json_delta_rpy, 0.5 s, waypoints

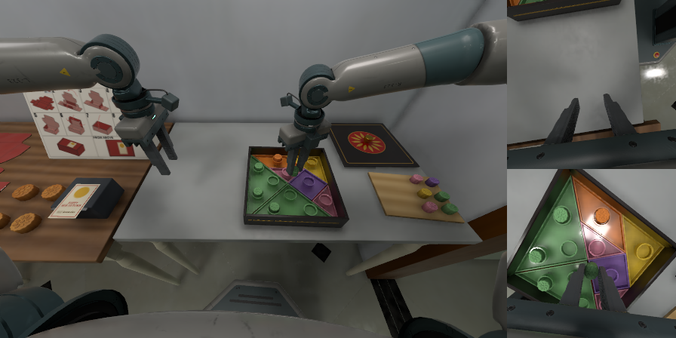R 503 -102 877, 0 -1 -100, 47 -88 1, 27. L 451 276 931, 0 0 -100, -100 -3 0, 49. Base. Camera 133 6 1289, 66 5 -75, 7 -100 0

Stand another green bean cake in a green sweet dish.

{"right": {"position": {"x": -4.4, "y": 66.1, "z": -3.6}, "rotation": {"roll": 0.4, "pitch": 0.0, "yaw": 0.0}}, "left": {"position": {"x": 0.0, "y": 0.6, "z": -0.2}, "rotation": {"roll": -0.1, "pitch": 0.0, "yaw": 0.0}}, "base": {"forward": 0.0, "left": 0.1, "turn_left": 0.0}}
